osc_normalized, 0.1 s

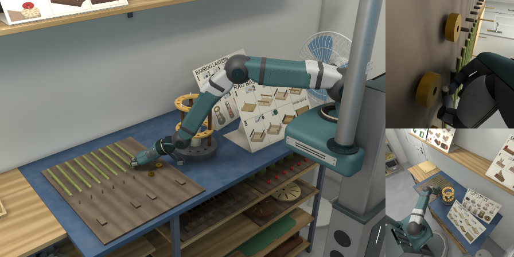R 651 439 866, 79 -7 -60, 9 100 0, 0, tips 18 36 106, 19 55 107, 6 44 71. Base. Camera -541 1130 1764, 68 -56 -48, -64 -77 -2

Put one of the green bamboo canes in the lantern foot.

[-0.020, -0.002, 0.001, 0.000, -0.001, 0.006, 1.00, -0.003, -0.018, 0.011, -0.002, 0.019, 0.015, 0.000, 0.000, 0.000, 0.000, 0.000, 0.000]
